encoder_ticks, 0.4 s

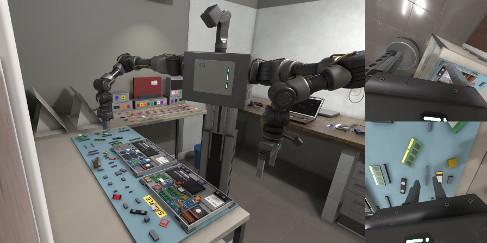R joints 77 95 -110 97 -57 -2 -80, 257 -656 65, 0 1 -100, -16 -99 -1, 32. L joints 106 51 -125 129 -66 -6 -122, 397 338 160, 0 0 -100, 97 -26 0, 110. Torso joints 822. Base. Camera 1182 363 570, -85 -42 -32, -46 89 5
2920,3131,798,3155,1401,2021,1142,32,3252,2629,627,3512,1297,1981,664,110,822,0,0,2048

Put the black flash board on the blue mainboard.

2959,3140,725,3073,1435,2061,1145,32,3253,2629,627,3512,1296,1982,664,110,822,0,0,2048
